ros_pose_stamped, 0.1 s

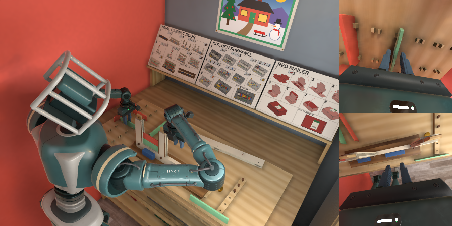R 401 -218 287, 24 0 -97, 3 -100 1, 24. L 557 301 47, 1 0 -100, -100 0 -1, 26. Base. Camera -345 -742 1154, 63 49 -61, 63 -77 3
right_pose: {position: {x: 0.4010, y: -0.2177, z: 0.2866}, orientation: {x: 0.992, y: 0.017, z: 0.122, w: 0.003}}
right_gripper: {position: 0.0243}
left_pose: {position: {x: 0.5569, y: 0.3014, z: 0.0470}, orientation: {x: -0.709, y: 0.705, z: -0.002, w: 0.005}}
left_gripper: {position: 0.0257}
base: {forward: 0.0000, left: 0.0000, turn_left: 0.000}

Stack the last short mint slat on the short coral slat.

right_pose: {position: {x: 0.4009, y: -0.2177, z: 0.2866}, orientation: {x: 0.992, y: 0.017, z: 0.122, w: 0.004}}
left_gripper: {position: 0.0000}
